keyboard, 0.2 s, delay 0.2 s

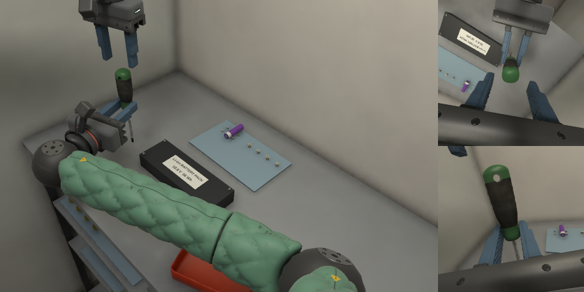R -188 510 694, 44 0 90, 90 0 -44, 25. L -186 393 699, 0 100 0, -90 0 43, 52. Base. Camera 698, 2 67 74, 100 -4 0

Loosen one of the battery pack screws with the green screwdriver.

R> x25 L> d1 f21 s1
